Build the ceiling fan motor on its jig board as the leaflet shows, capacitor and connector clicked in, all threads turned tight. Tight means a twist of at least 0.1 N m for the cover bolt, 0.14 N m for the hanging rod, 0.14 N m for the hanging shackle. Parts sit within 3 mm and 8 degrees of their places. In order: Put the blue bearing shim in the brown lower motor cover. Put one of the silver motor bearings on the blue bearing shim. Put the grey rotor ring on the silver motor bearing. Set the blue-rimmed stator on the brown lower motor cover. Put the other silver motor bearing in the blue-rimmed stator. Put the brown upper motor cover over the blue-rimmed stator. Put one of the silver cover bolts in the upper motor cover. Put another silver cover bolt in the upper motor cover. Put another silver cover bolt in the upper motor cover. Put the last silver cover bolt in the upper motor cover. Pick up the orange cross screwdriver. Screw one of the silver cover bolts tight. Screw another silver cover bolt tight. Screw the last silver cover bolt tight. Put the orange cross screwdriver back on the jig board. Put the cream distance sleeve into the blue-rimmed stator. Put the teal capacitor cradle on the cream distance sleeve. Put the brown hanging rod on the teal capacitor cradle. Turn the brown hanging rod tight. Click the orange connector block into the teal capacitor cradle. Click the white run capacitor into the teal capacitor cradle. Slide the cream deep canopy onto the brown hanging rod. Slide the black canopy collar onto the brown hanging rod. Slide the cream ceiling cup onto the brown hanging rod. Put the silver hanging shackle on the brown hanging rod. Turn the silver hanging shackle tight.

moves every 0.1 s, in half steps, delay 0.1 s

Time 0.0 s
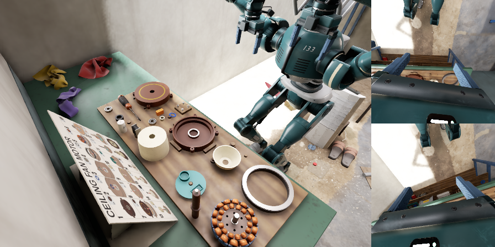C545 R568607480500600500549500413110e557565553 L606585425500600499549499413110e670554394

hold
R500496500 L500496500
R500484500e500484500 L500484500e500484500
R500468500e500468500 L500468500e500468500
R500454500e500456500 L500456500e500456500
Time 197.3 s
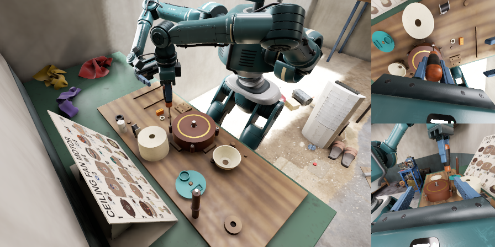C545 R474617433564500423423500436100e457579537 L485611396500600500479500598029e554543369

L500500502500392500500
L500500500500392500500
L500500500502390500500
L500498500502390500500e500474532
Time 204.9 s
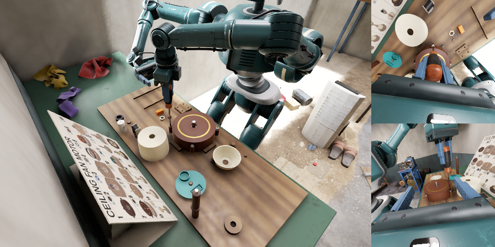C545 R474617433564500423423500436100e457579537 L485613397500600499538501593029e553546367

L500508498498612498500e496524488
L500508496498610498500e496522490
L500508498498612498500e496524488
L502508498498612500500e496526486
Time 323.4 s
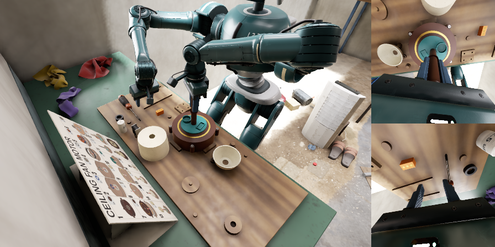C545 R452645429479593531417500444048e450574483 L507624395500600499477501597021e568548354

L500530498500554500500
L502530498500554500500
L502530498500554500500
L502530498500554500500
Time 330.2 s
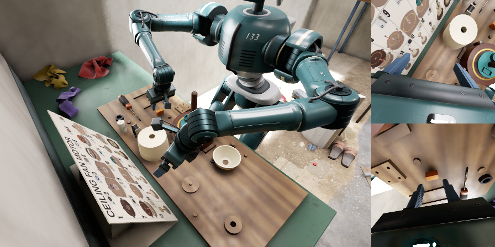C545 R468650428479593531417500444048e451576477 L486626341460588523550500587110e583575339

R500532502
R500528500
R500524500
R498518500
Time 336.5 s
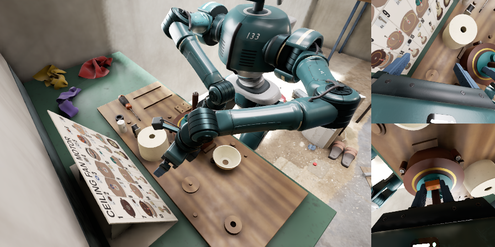C545 R512641388474592528425499433033e492563433 L486626341460588523550500587110e583575339

R498494502
R498490502
R500492500
hold
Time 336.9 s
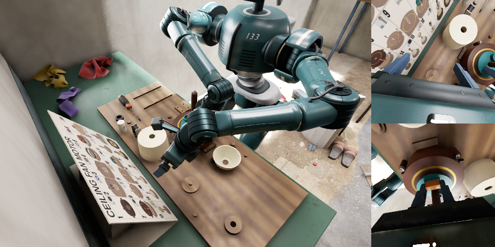C545 R511640388475593528425500433034e491562434 L486626341460588523550500587110e583575339

hold
R500500500
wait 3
R500500500500500500511
hold
hold
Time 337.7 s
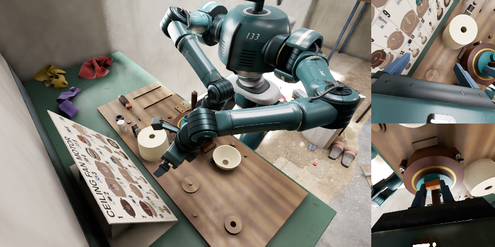C545 R511640388474593528425499433033e491562434 L486626341460588523550500587110e583575339

hold
R500490500
R500464500
R502436500
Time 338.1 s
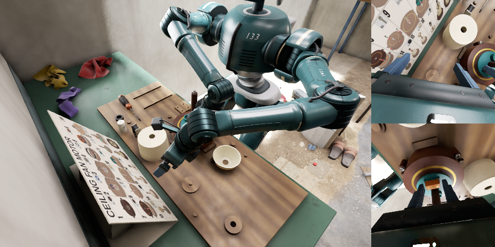C545 R511639388474593528425499433044e491562434 L486626341460588523550500587110e583575339

R502410500
R500398500500498500500
R498392500
R500392500
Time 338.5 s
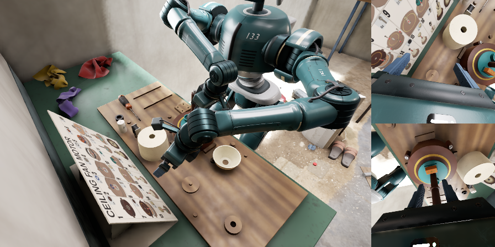C545 R511622388474593527426499433044e491553438 L486626341460588523550500587110e583575339

R502392500
R494400502498504496500
R474424504488510490500
R448456508480514484500e446474554
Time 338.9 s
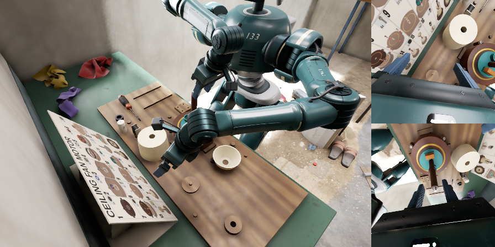C545 R511600388475593527425499434044e493545442 L486626341460588523550500587110e583575339

R426492511476518480500
R414520513474518480500
R408538513474518482500
R408546515476516484500
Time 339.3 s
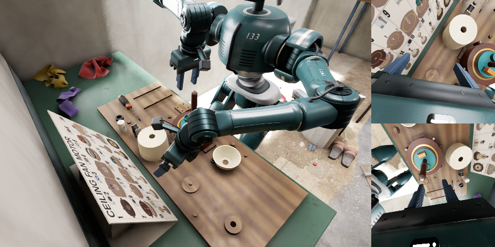C545 R497596390490599513418499443044e478543454 L486626341460588523550500587110e583575339

R410550515476516484500
R410554513476516486500
R410558513476514488500
R412558513476514488500
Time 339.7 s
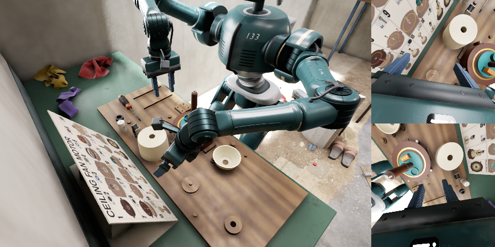C545 R478607393502600495412500453044e462551469 L486626341460588523550500587110e583575339

R412560513476514488500
R414560511476514490500e466544560
R414560511476514492500e472546556
R414562511476516492500
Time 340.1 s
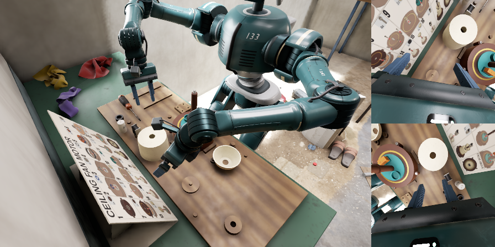C545 R460619396509597478408500462044e453561483 L486626341460588523550500587110e583575339

R412564513474516490500
R416562511474516492500
R418564511472516492500
R430556507472516494500
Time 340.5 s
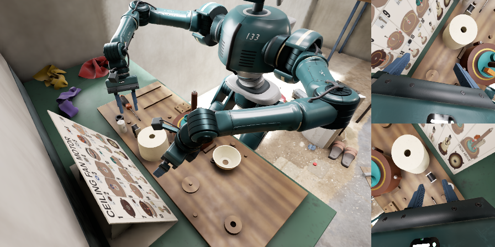C545 R442633398511591460404500473044e448573494 L486626341460588523550500587110e583575339

R448544504476514496500
R472524502484510498500
R490510500492504498500
R498502500
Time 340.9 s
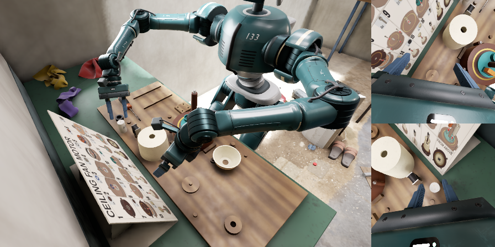C545 R431642399510583444402499482044e447582501 L486626341460588523550500587110e583575339

hold
hold
R502516500
R504532498502502500500
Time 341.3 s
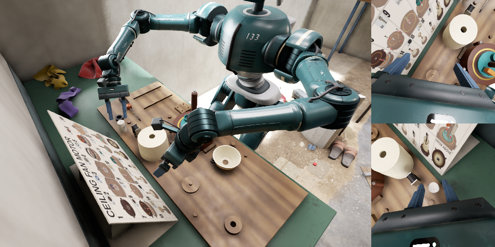C545 R431642399510582443402500482044e447583501 L486626341460588523550500587110e583575339

R504542498
R502540500
R500532502
R500522500
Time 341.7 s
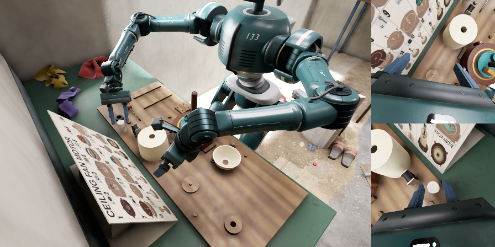C545 R432650399510582444401500483044e447586500 L486626341460588523550500587110e583575339

hold
hold
hold
R500500500500500502476
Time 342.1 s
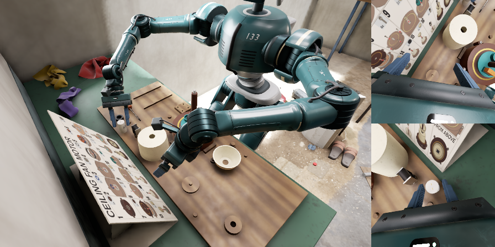C545 R432652399510582444401500483044e447587500 L486626341460588523550500587110e583575339

hold
hold
hold
hold
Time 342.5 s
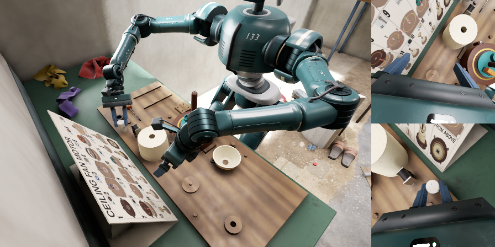C545 R432653399509582444401499483029e447587500 L486626341460588523550500587110e583575339

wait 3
R500472500
R506442500500496500500e500470508 Le502500500
R528418500498490500500e500460510
R556414500500484498500e502458512
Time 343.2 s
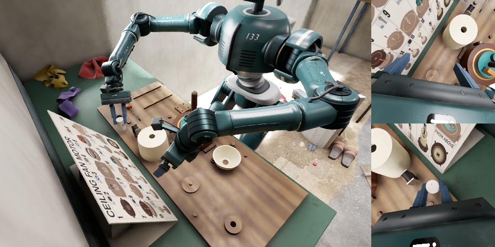C545 R432647399510582444402499482029e447584500 L486626341460588523550500587110e583575339

R580424499500482498500
R598440499500480500500
R608454499500478500500
R614464499500478500500
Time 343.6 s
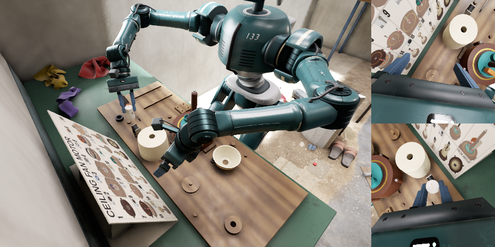C545 R447631399516582445405499470029e448577503 L486626341460588523550500587110e583575339

R616474499500478498500
R616478499500478498500
R618484499502478500500e504476474
R618490499500478500500e506476464
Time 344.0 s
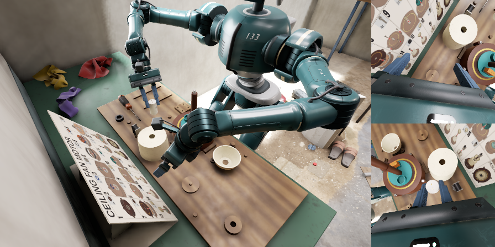C545 R471625399525582449410499455029e448573502 L486626341460588523550500587110e583575339

R620498499500476500500
R614502499500476498500
R582516501500480498500
R548526502500486498500
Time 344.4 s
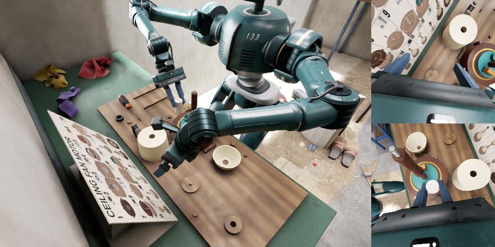C545 R496624399533582454419499441028e449569493 L486626341460588523550500587110e583575339

R520520500500492500500
R506508500
hold
hold
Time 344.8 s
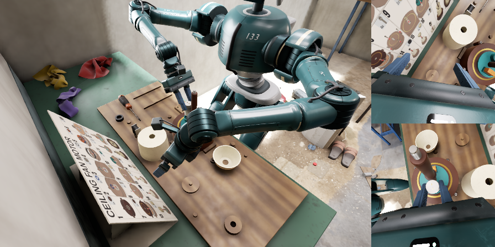C545 R502627399536582456423500436028e449570489 L486626341460588523550500587110e583575339

hold
hold
R500506502
R500514502498500500500
R500520502
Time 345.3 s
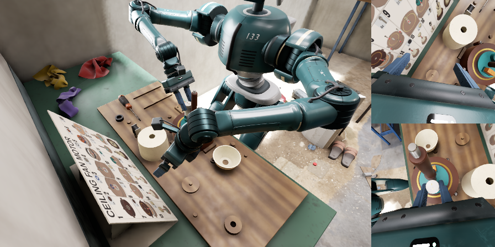C545 R502628399536582456423500436028e449570490 L486626341460588523550500587110e583575339

R498518500
R498516500
R500514500
R500510500
